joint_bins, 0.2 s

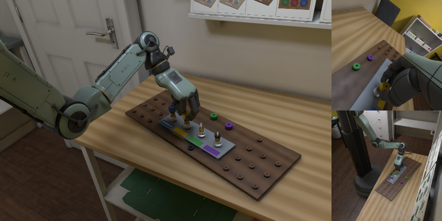R joints -17 21 86 -39 -106 84, 622 32 890, 1 0 -100, 19 -98 0, 18, tips 19 37 149, 31 73 150, 8 74 150, -14 52 67. Torso joints 706. Base. Camera 142 -632 1473, 43 70 -57, 80 -58 -12

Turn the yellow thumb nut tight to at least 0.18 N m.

128 140 110 129 110 163 8 128 128 128 128 128 128 128 128 128 128 128 128 128 128 128 128
